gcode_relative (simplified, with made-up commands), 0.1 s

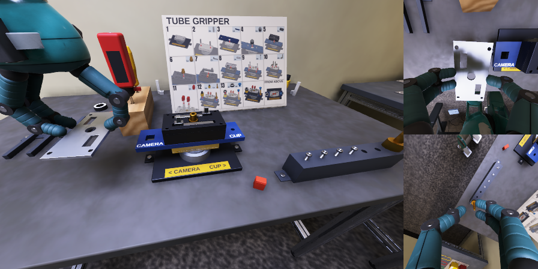R 330 -330 275, 0 -1 -100, 72 69 0, 16, tips 0 -17 145, 12 16 147, -12 16 146. L 367 175 108, 0 0 -100, 11 -99 0, 49, tips 0 35 132, 12 -32 131, -12 -32 131. Base. Head 0 38. Camera 194 1 233, 79 0 -61, 0 -100 0

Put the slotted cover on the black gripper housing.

T1 G91 G1 X0.0 Y0.0 Z0.0 A0.0 B0.0 C0.0 S16.6
T2 G91 G1 X0.0 Y0.0 Z0.0 A0.0 B0.0 C0.0 S34.1
M100 (base) -2.9 9.3 -1.8
